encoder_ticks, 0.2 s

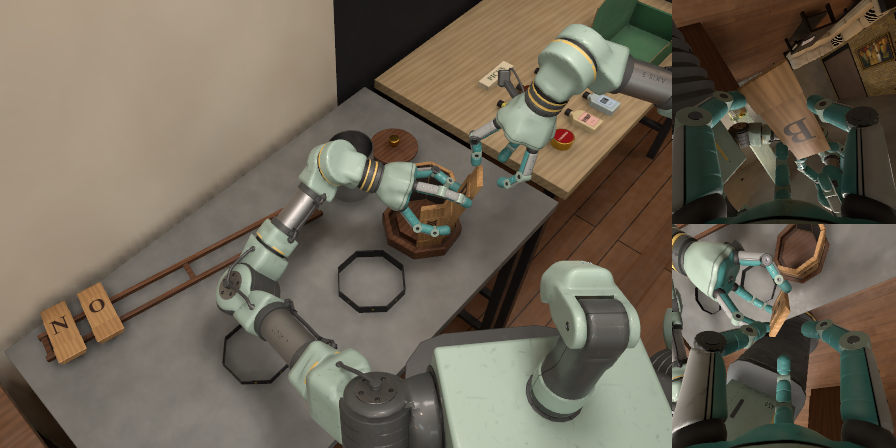R joints 122 26 -84 96 -94 108 -34, 442 -36 358, 8 28 -96, -25 -92 -29, 47, tips 0 -31 146, 28 15 146, -27 16 147. L joints 64 35 -46 99 -78 83 17, 454 19 246, -24 -92 -31, 97 -26 0, 79, tips 0 38 147, 44 -29 146, -43 -29 146. Torso joints 310. Base. Camera -239 270 1131, 60 -3 -80, -9 -100 -3
3433,2345,1095,3141,982,3274,1667,47,0,-31,146,28,15,146,-27,16,147,2772,2448,1522,3177,1156,2997,2243,79,0,38,147,44,-29,146,-43,-29,146,310,0,0,2048

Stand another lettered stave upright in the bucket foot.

3434,2345,1096,3143,982,3275,1668,47,0,-31,146,28,15,146,-27,16,147,2772,2449,1522,3180,1156,2996,2245,64,0,28,146,43,-23,146,-43,-23,146,310,11,-12,2119
